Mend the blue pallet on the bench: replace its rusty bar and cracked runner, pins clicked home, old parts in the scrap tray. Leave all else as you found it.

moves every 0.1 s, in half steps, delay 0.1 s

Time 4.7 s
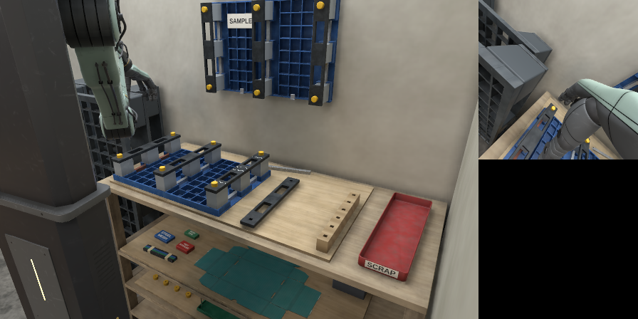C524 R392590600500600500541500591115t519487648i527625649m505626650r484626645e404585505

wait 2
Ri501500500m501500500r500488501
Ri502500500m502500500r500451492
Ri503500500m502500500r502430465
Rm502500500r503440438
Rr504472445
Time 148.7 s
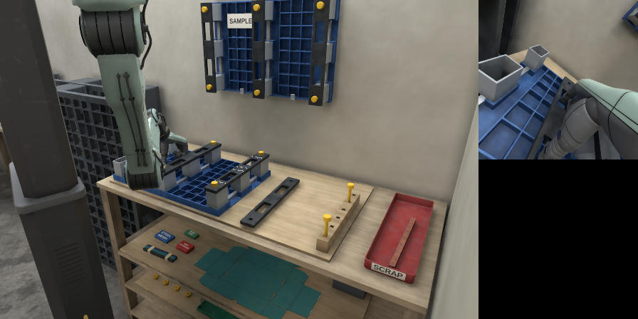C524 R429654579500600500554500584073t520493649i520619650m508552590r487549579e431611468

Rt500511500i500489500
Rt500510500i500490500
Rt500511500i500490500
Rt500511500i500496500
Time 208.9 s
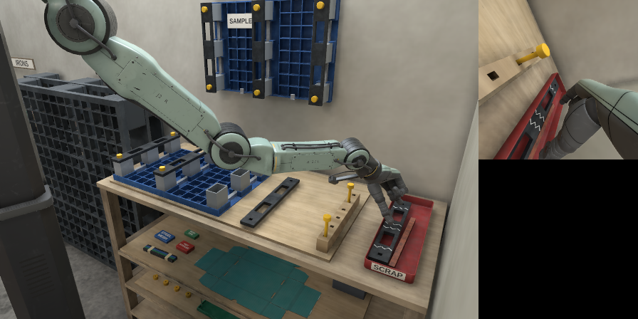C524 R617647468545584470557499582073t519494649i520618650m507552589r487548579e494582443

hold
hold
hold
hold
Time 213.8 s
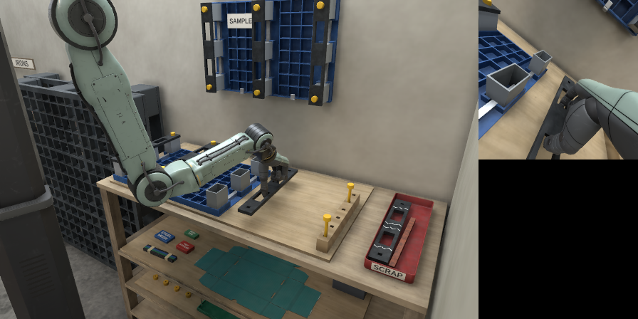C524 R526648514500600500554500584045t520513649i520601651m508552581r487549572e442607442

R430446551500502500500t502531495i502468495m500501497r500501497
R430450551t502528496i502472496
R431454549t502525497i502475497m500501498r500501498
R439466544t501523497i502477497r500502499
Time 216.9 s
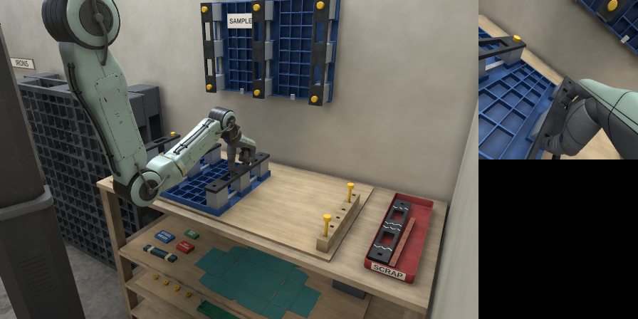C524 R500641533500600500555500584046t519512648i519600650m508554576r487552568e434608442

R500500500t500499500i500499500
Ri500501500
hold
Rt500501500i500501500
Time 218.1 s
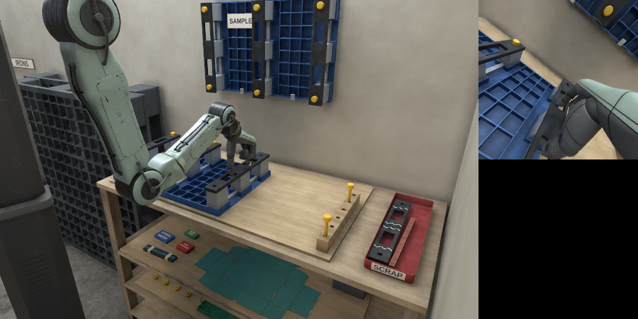C524 R500637533500600499555501584059t519503648i519610650m508553586r487550576e435608443

R525432490500506500500t500501500i500499500m500500502
R549448478500510500500
R574470468500516500500r500500501
R587484462500520500500
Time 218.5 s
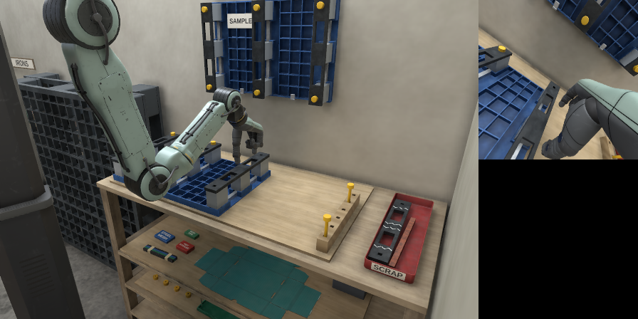C524 R508625529500600500560500580058t519504648i519609650m508553589r487548579e440607447

R591490461500520500500
R591494461498520499500
R592492459498522499500
R592492459501522498500
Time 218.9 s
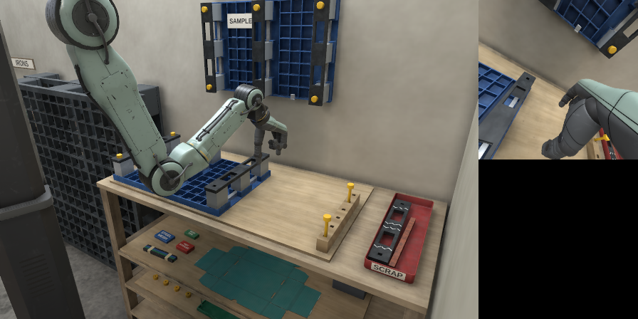C524 R528622520499600499572501570058t519504648i519608650m508553589r487548580e448605450

R592492459501520498500
R591492461499520497500
R593492462499522497500
R591492461501522498500
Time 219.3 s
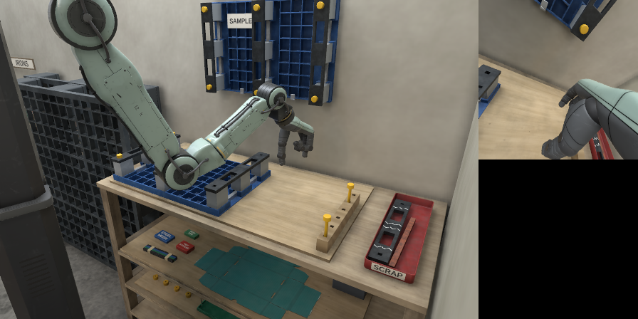C524 R549621512499600500582501557058t519504648i519608650m508553589r487548580e459601451

R592492459501520498500
R592492459499520497500
R591492461499522497500
R591492461501522498500
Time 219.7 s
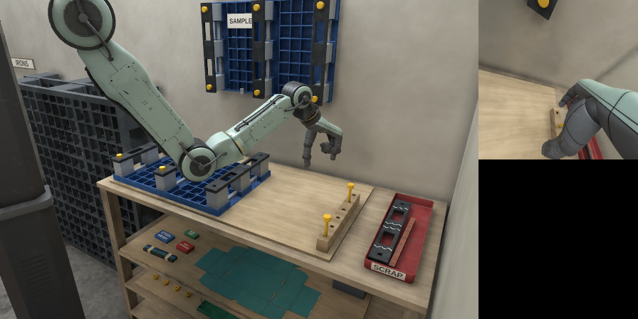C524 R570619502499600500590501543058t519504648i519608650m508553589r487548580e471595452

R589496462501520498500
R576512468501516498500
R556530476499514497500
R533540486499508497500
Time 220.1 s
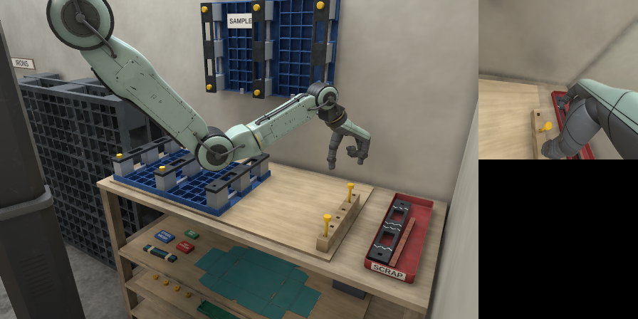C524 R589621494499600500596501529058t519504648i519608650m508553589r487548580e484587452

R511538498
R502526501
hold
R499502502
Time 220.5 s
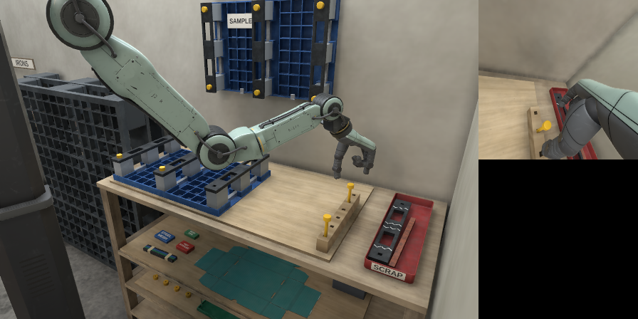C524 R591627493500600500596500528058t519504648i519608650m508553589r487548580e484587452

hold
hold
R500500500500502500500
hold
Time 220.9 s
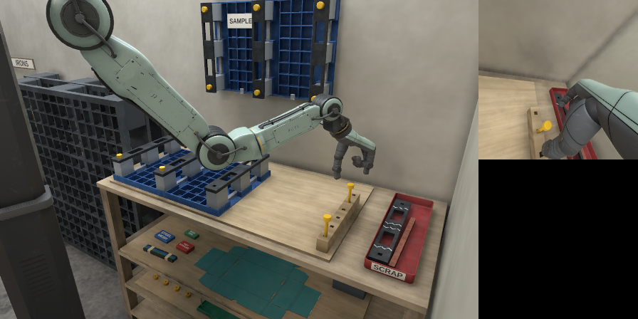C524 R591627493500600500596500527058t519504648i519608650m508553589r487548580e484587452

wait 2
Rt500498500i501503500m500500505
Rt500493501i505508501m499502525
Rt500487500i507514500m498527549
Rt500486499i508512499m499564552
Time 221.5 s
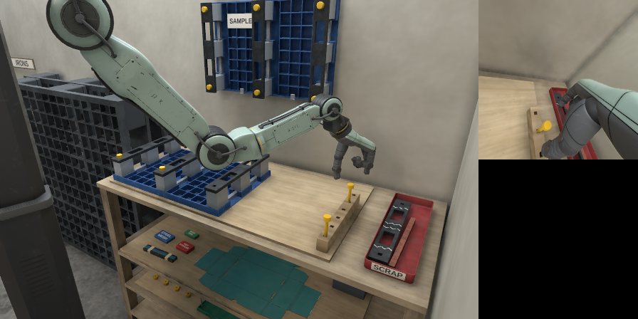C524 R591627493500600500596500527062t519501649i521612650m508552598r487548580e484587452

Ri507508498m501562533
Ri504503499m502541511
Rm502520501
Rm501510500
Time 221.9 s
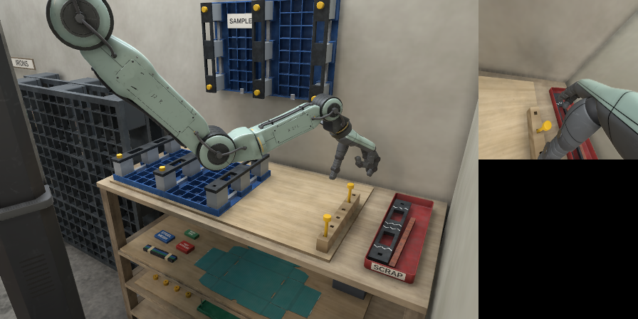C524 R591627493500600500596500527114t519487648i530625649m507616650r487548580e484587452

Rt500501500i500495501m500498499
R499506502t500504501i500491501m500490499
R499514502t500508501i500489501m500489500
R499516502t500510501i500490500m500491500
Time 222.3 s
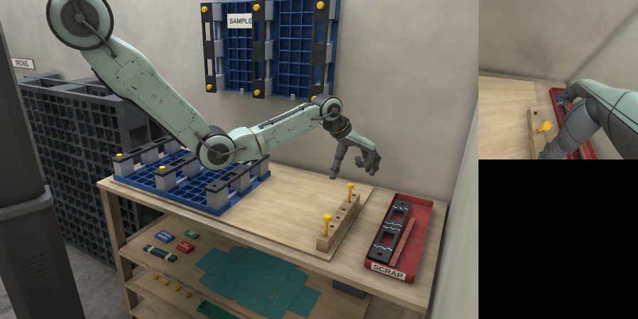C524 R591628494500600500596500527108t519490648i530618650m508617650r487548580e484587452

R500514500t500511500i500490500m500491500
R500514500t500510500i501489500m500489500
R500516500t500510500i501489500m500489500
R499516502t500511500i500489500m500489500
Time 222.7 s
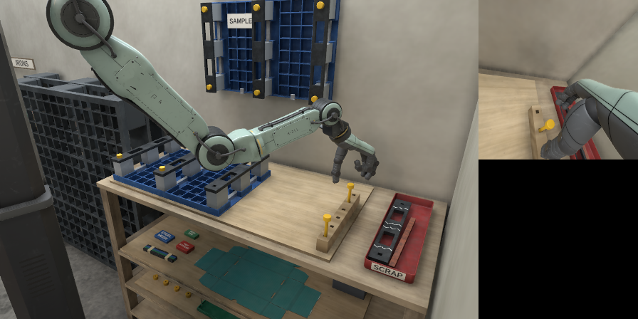C524 R591632494500600500596500527082t519503649i531604650m508604650r487548580e483588452

R499514502t500511500i500489500m500489500
R500512500t500510500i500489500m500489500
R500514500t500510500i500489500m500489500
R500514500t500510500i500489500m500489500
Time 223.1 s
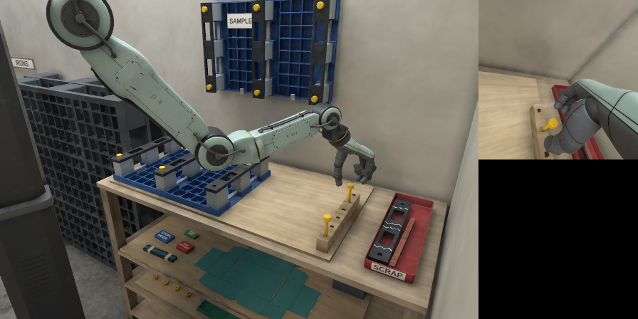C524 R591634494500600500596500527058t519515649i531592650m508592650r487548580e483588452

R500512500t500510500i500489500m500489500
R500510500t500510500i500489500m500489500
R500510500t500511500i500489500m500489500
Rt500511500i500494500m500495500
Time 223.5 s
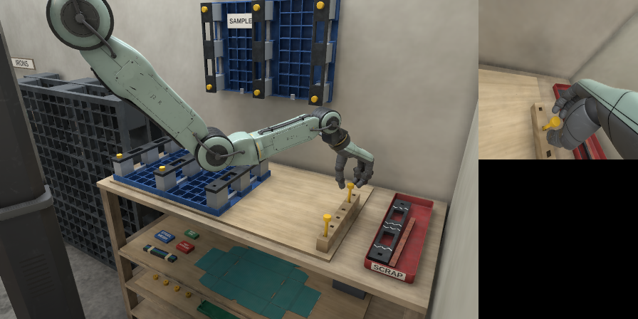C524 R591637494500600500596500527029t519528649i531577650m508577650r487548580e483588452

Rt500511500i500494500m500495500
Rt500502500i500498500m500499500
Rt501509497i499492498m500493498r500500498
Rt503522491i497487495m499487494r500500496
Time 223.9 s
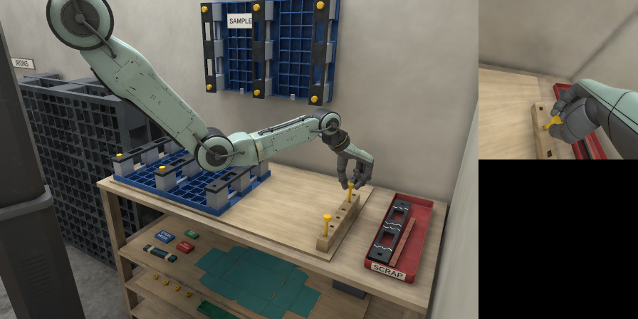C524 R591638494500600500596500527016t519537649i531571651m508572650r487548580e483588452

R500498500t504530488i497484494m499484493
R500488500t503528489i497486494m499486493r500500496
R498474499t503528489i497484494m499486493r500500497
R498448499t503528490r500500497
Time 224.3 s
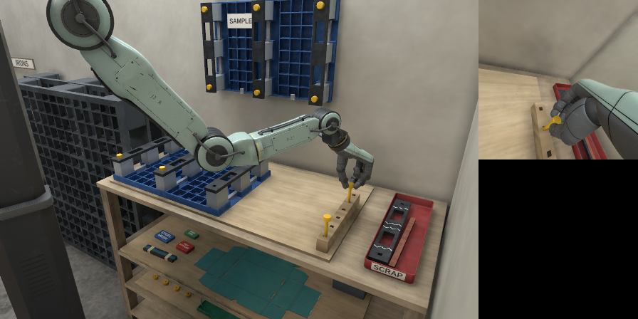C524 R591637494500600500596500527011t520539648i531569650m508569649r487549576e483588452

R497426501t503526491i497485495m499486494r500501497
R490416511500496500500t502525491i498486495m500487494r500501497
R478420524500494500500t502523492i498487495m500488495r500501497
R459440542499492502500t502521493i498488495m500489495r500501497
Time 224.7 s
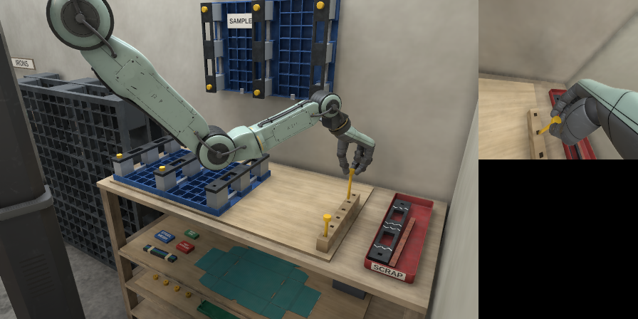C524 R589620495501600501596499529011t520539648i531568650m508569650r487549571e484587453

R442464560499488502500t502519494i497490496m500490496r500501497
R433480571500484500500t501518495r500501498
R431484572500484500500i498491497m500491496r500501499
R431484572499486502500t501517495
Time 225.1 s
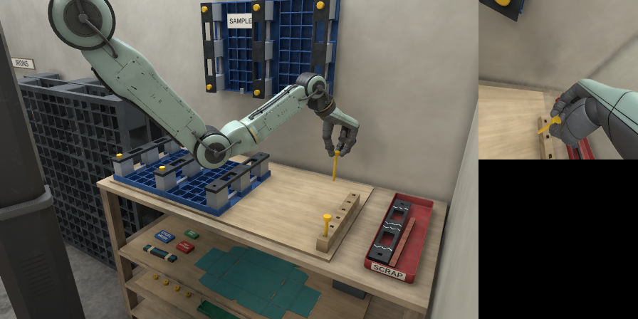C524 R576612509501600500593499538012t519538648i531568650m508569650r487551568e478590458

R431484572499484502500i498492497
R431486572500484500500t501516495m499492496
R431486572502486501500i498492497
R429486572501484503500
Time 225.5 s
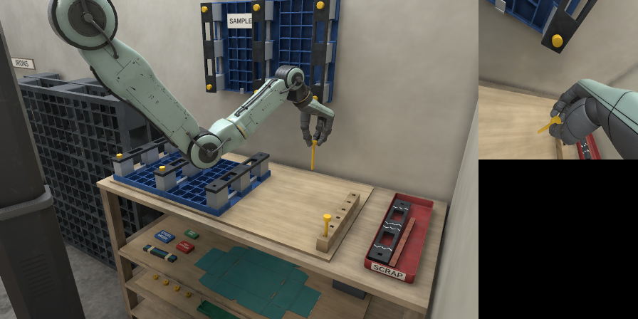C524 R561609525501600500588499548012t519538648i531568650m508569650r487551568e472591464

R431484571500484500500t501518494i498491497m500491496
R431484571500486500500
R431486572502486501500
R431484572502484501500t502519494i498490496
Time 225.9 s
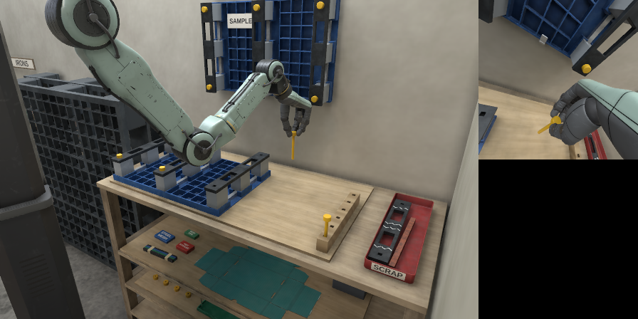C524 R547606539501600500582499557012t519538648i531568650m508569650r487551568e468591469

R431484571500484500500
R431484571500484500500
R434488569501486503500
R442506560501488503500
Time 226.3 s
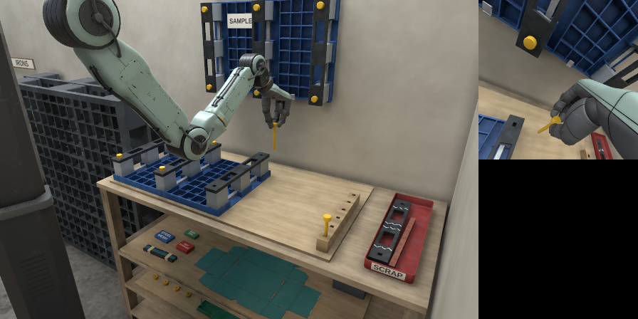C524 R530602557502600501574498567012t519538648i531568650m509569650r487551568e462590477

R456526545502490501500t502520494m499490496
R473538526502494501500
R490538511
R497524503500498500500
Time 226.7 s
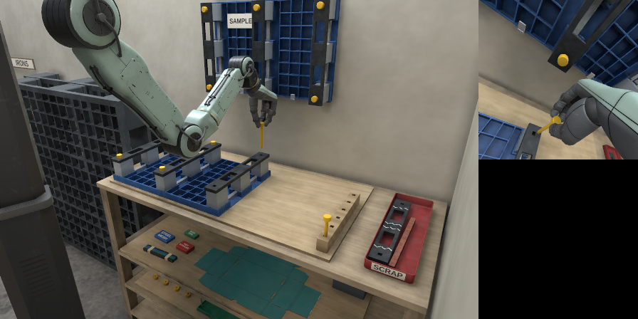C524 R521608566501600501570499571012t519538648i531568650m508569650r487551568e458591478

R500510500
hold
Rt501519494i498491497m499490495
hold
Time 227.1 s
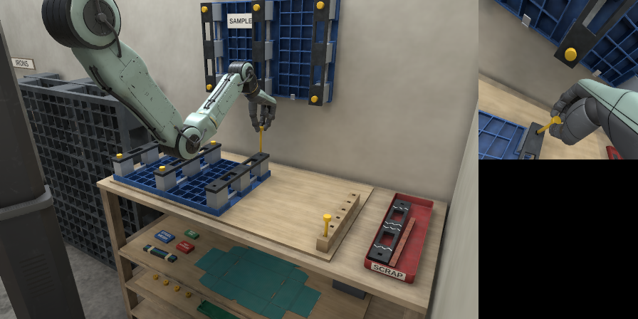C524 R521610566501600501569499572012t519538648i531568650m508569650r487551568e458591478

hold
R500504500
R502510501499500497500
R502514501
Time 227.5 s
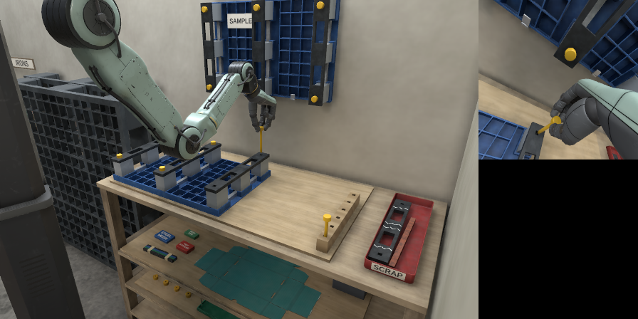C524 R521611566501600501569498572012t519538648i531568650m508569650r487551568e458592477

R500514500
R500512500
R500510500
R500506500
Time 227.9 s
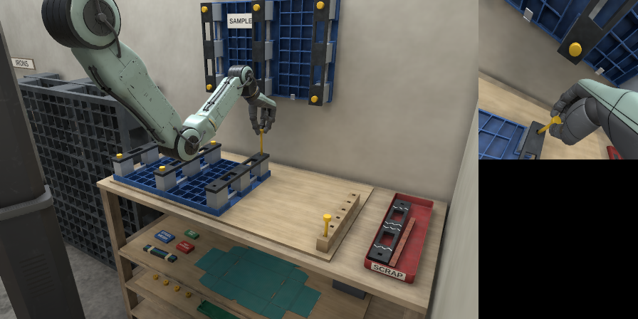C524 R521614566502600500569498572012t519538648i531568650m508569650r487551568e457592477

hold
hold
R500512500
R500526500
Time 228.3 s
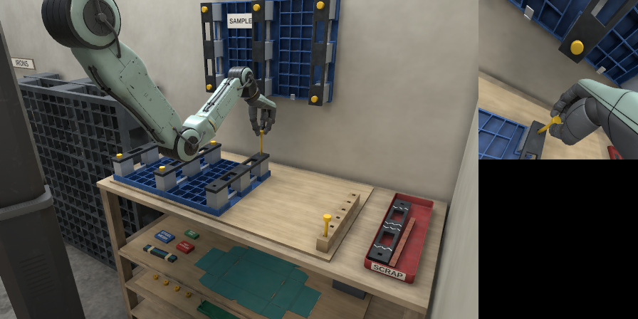C524 R521615566502600501569498572012t519538648i531568650m508569650r487551568e457593476

R500546500
R500562500
R499566497
R501556498
